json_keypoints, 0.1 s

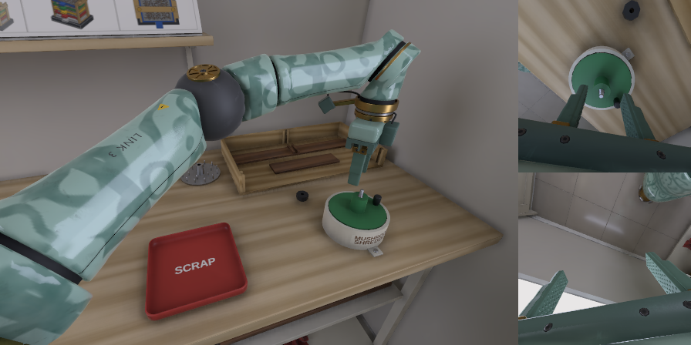R 207 -580 1108, 0 0 -100, 0 100 0, 110. L 642 144 1024, 1 0 -100, 100 4 1, 47. Base. Head 37 33. Camera 179 53 1298, 67 50 -54, 60 -80 0
{"right": {"points": [207.4, -579.8, 1227.7, 207.2, -645.1, 1107.8, 207.2, -515.1, 1107.6]}, "left": {"points": [641.1, 144.1, 1143.7, 675.5, 145.1, 1024.0, 608.7, 142.5, 1023.4]}, "base": [0.0, 0.0, 0.000], "head": [0.639, 0.572]}

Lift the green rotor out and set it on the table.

{"right": {"points": [207.3, -579.6, 1227.9, 207.2, -644.8, 1108.0, 207.2, -514.8, 1107.7]}, "left": {"points": [639.4, 127.4, 1143.1, 673.7, 128.2, 1023.3, 606.9, 125.5, 1022.8]}}
